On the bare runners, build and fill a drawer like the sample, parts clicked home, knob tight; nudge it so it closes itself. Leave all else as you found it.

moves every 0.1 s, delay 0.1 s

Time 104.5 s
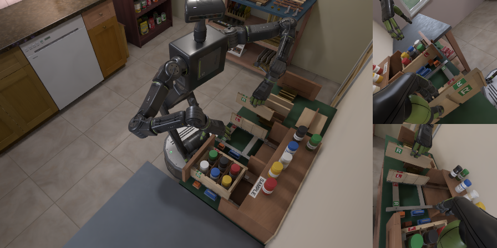C553 R529741413500600500597500522096t515488623i521606624m504606625r487607622l472604602e444730419 L588756475502600504568496574008t517462625i523439625m503439626r490460566l479461560e636692554

L469499456
L471500455500501500500
L472501455500502500500
L473502455500502499500e477503449
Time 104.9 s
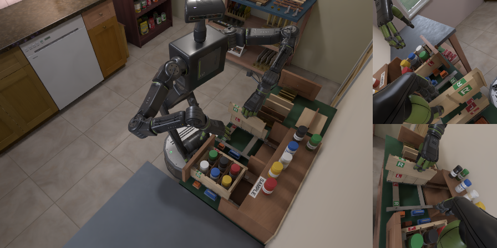C553 R529741413500600500597500522096t515488623i521606624m504606625r487607622l472604602e444730419 L575756456502600506569495572008t517462625i523439625m503439626r490460566l479461560e629691529

L473503455500502499500e473504450
L475506457e473509456
L478511462500501500500e474514462
L486522475500501500500e481520473
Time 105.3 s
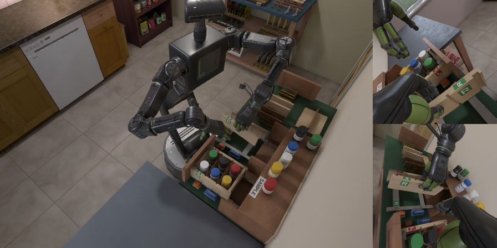C553 R529741413500600501597500522096t515488623i521606624m504606625r487607622l472604602e444730419 L563759436503600507571493570008t517462625i523439625m503439626r490460566l479461560e618694510

L494530488e489520484
L499529497
L501520501
L501510502
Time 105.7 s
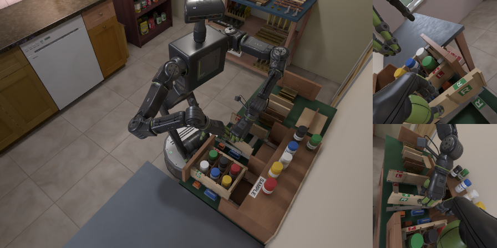C553 R529740413500600501597500522096t515488623i521606624m504606625r487607622l472604602e444730419 L560771430503600507572493569008t517462625i523439625m503439626r490460566l479461560e615702505

hold
hold
L500498501
hold
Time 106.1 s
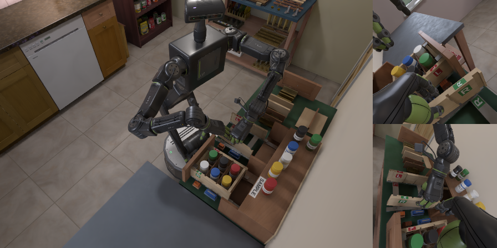C553 R529741413500600501597500522096t515488623i521606624m504606625r487607622l472604602e444730419 L560773430503600507572493570008t517462625i523439625m503439626r490460566l479461560e615702505

L501500502499499500500
L501502503498497500500
L502505503497495501500
L502507503496493501500
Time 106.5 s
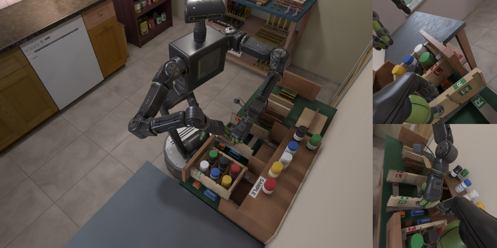C553 R529741413500600501597500522096t515488623i521606624m504606625r487607622l472604602e444730419 L561774431502600504569495572008t517462625i523439625m503439626r490460566l479461560e616702506

L501507504496494501500
L499506503498497501500
L500506502500497500500
L500504501500496500500
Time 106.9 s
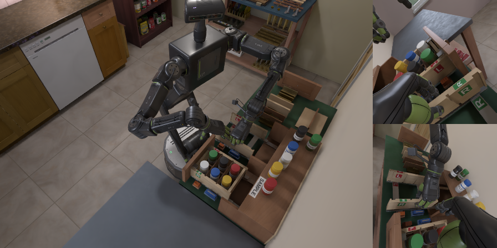C553 R529741413500600501597500522096t515488623i521606624m504606625r487607622l472604602e444730419 L561778431501600502564498577008t517462625i523439625m503439626r490460566l479461560e616702507

L499501502e497496497
hold
L500498501500499500500
hold
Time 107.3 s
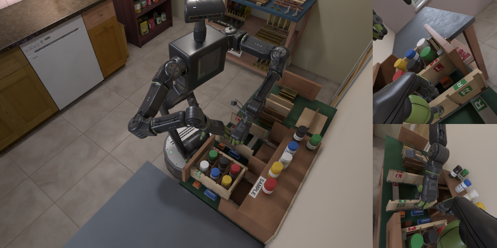C553 R529741413500600501597500522096t515488623i521606624m504606625r487607622l472604602e444730419 L561778431501600502562498579008t517462625i523439625m503439626r490460566l479461560e616700506

hold
L500502502
L500505502
L501508502499499500500
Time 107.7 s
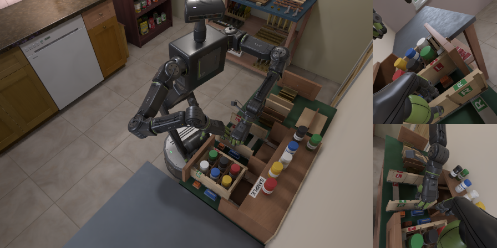C553 R529740413500600501597500522096t515488623i521606624m504606625r487607622l472604602e444730419 L561779431501600501561498579008t517462625i523439625m503439626r490460566l479461560e616701506

L501512502
L501515503
L501517503
hold
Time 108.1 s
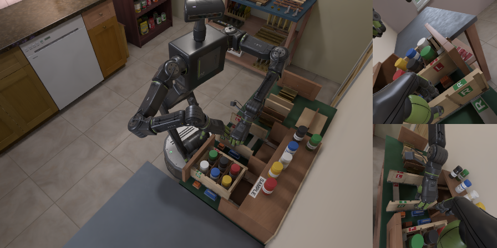C553 R529740414500600500597500522096t515488623i521606624m504606625r487607622l472604602e444730419 L561780431500600499561500579008t517462625i523440624m503440626r490460566l479461560e616701506

hold
L502511503502501499500
L502506503502502499500
L502502502501502500500
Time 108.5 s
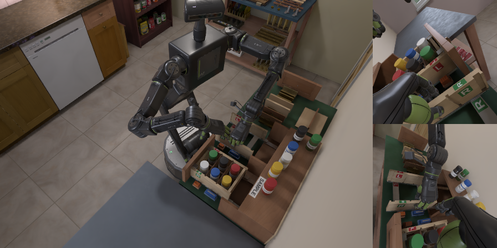C553 R529741413500600501597500522096t515488623i521606624m504606625r487607622l472604602e444730419 L561780431501600500562499578008t517463625i523440624m503440625r490460566l479461560e616702506

L501498503501502500500
L501498503500502500500
L501498502
hold
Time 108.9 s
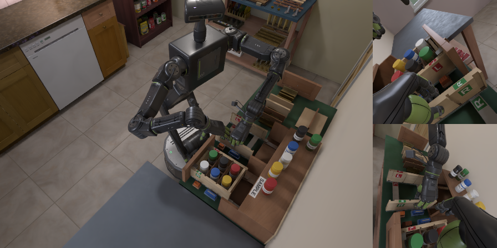C553 R529741413500600501597500522096t515488623i521606624m504606625r487607622l472604602e444730419 L561779431501600501564499577008t518462625i523439624m503440626r490460566l479461560e617703507

hold
Lt499485494i500501499m500495500
Lt496516498i500492499m500490499
Lt497514498i499492499
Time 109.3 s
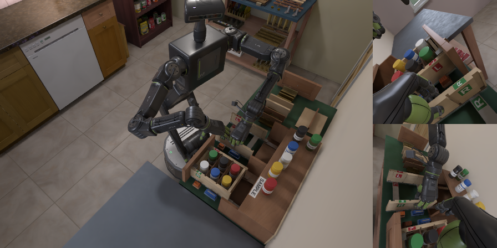C553 R529740413500600501597500522096t515488623i521606624m504606625r487607622l472604602e444730419 L561779431501600501564499577012t517462624i523436624m503436625r490460566l479461560e617703507

Lt498515498i499492499m500491499
Lt498511499i499495500m500499500
Lt498502501i499500501m501502501
Lt498498502i499503502m501504501
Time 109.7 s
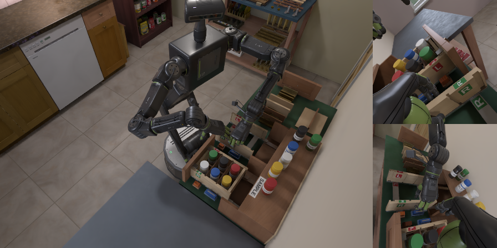C553 R529741413500600501597500522096t515488623i521606624m504606625r487607622l472604602e444730419 L561779431501600501564499577035t514479623i522429624m503430625r490460566l479461560e617702507

Lt499495501
hold
hold
Li500501500
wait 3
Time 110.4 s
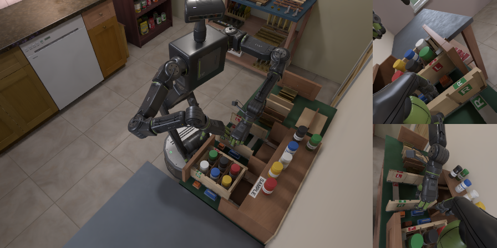C553 R529741413500600501597500522096t515488623i521606624m504606625r487607622l472604602e444730419 L561779431501600501564499577026t513474624i521433625m504432626r490460566l479461560e617702507

L500500502
L501500503
hold
hold
hold
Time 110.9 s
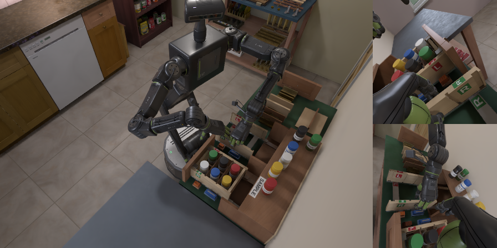C553 R529741413500600501597500522096t515488623i521606624m504606625r487607622l472604602e444730419 L561780432501600501564499577026t513474624i521433625m504432626r490460566l479461560e617703507

L500491501t502502501i503498500m502498500e499493500
L501483502
L506476508i502498500
L515474516
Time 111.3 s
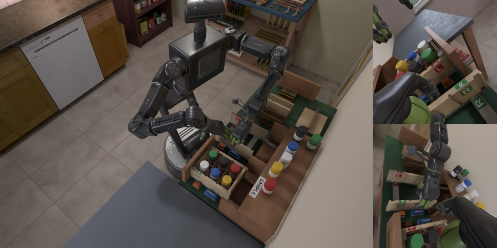C553 R529741413500600501597500522096t515488623i521606624m504606625r487607622l472604602e444730419 L562774432501600501564499577030t515476625i524431625m506431626r490460566l479461560e618698509

L527480526500499500500
L535488533e524494536
L538492537e524496541
L538493537500499500500e522500543
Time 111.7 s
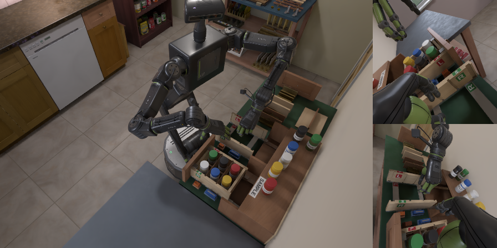C553 R529740413500600501597500522096t515488623i521606624m504606625r487607622l472604602e444730419 L576767445501600500563499578031t515476625i524431625m506430626r490460566l479461560e628695525

L537494537e520503546
L537494537e516504545
L538495537501499501500e513505546
L538497537
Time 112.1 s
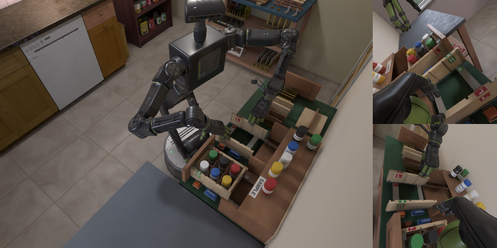C553 R529740413500600501597500522096t515488623i521606624m504606625r487607622l472604602e444730419 L592765460500600500562500579031t515476625i524431625m506430626r490460566l479461560e635696546

L538499537
L538501537500500500500
L538503537500499500500e501510544
L538504536e498506539
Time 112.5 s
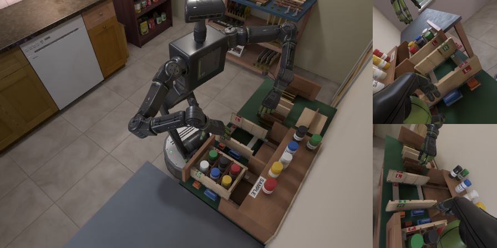C553 R529740413500600501597500522096t515488623i521606624m504606625r487607622l472604602e444730419 L608766476500600500561500579031t515476625i524431625m506430626r490460566l479461560e637701566

L538505536
L538507536500499500500
L538507536
L537508536501499500500
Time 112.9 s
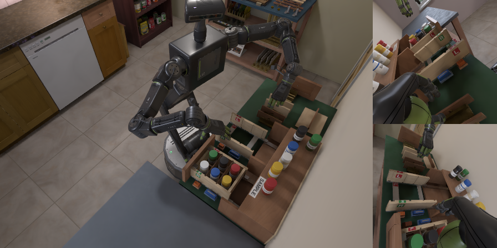C553 R529740413500600501597500522096t515488623i521606624m504606625r487607622l472604602e444730419 L625769491500600499560501580031t515476625i524431625m506430626r490460566l479461560e635705582

L533510533
L528513528
L516516517500500500500e498503507
L505515505e501502500
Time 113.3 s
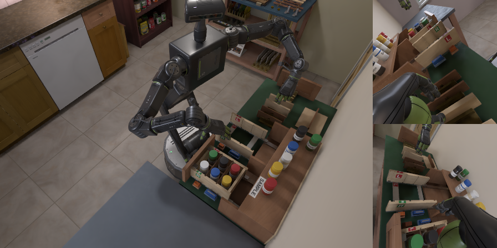C553 R530740413500600501597500522096t515488623i521606624m504606625r487607622l472604602e444730419 L637775503499600500560501580031t515476625i524431625m506430626r490460566l479461560e632707589

L500509500e502501496
L499503500e501501499
Le500499500
hold
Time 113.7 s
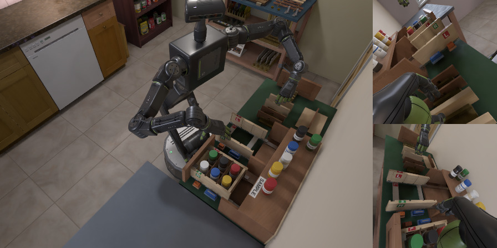C553 R530741413500600501597500522096t515488623i521606624m504606625r487607622l472604602e444730419 L637777503499600500560501580031t515476625i524431625m506430626r490460566l479461560e632708589

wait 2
L499499500
hold
L499499500
hold
L499499500
hold
L498501500
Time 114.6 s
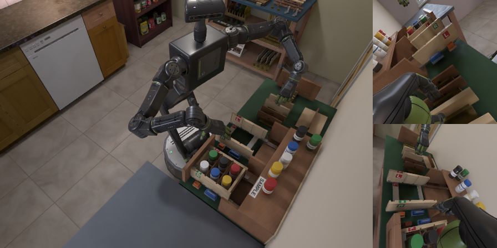C553 R530740413500600500597500522096t515488623i521606624m504606625r487607622l472604602e444730419 L637777502499600500560501580031t515476625i524431625m506430626r490460566l479461560e633708588

L498506501
L498512501
L498516501499500500500
L499516501
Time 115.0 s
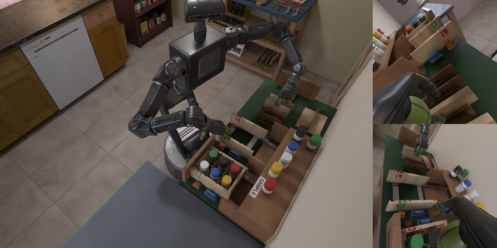C553 R530740413500600500597500522096t515488623i521606624m504606625r487607622l472604602e444730419 L636782502499600499560501580031t515476625i524431625m506430626r490460566l479461560e633709588

L499513501
L499508501
L499503501
hold
